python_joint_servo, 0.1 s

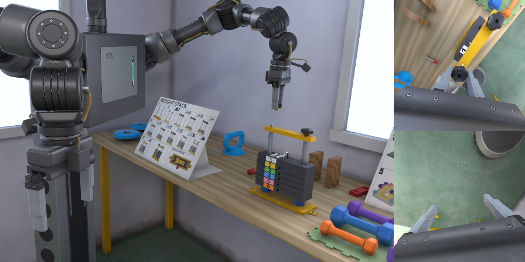R joints -13 109 8 117 -76 14 122, 353 -550 1014, 0 0 -100, 0 100 0, 110. L joints 122 20 -125 78 -73 34 -46, 604 245 1093, -1 0 -100, -18 -98 1, 35. Torso joints 742. Base. Camera 755 -1021 1308, -32 91 -25, 94 34 3
right.servo_j([-0.231, 1.905, 0.135, 2.036, -1.326, 0.242, 2.127])
right.gripper.move(0.110)
left.servo_j([2.126, 0.346, -2.187, 1.367, -1.280, 0.596, -0.808])
left.gripper.move(0.035)
torso.move(0.742)
base.move(0.000, 0.000, 0.000)

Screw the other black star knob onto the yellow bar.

right.servo_j([-0.233, 1.905, 0.135, 2.035, -1.325, 0.241, 2.127])
left.servo_j([2.118, 0.343, -2.173, 1.357, -1.297, 0.589, -0.514])
left.gripper.move(0.025)
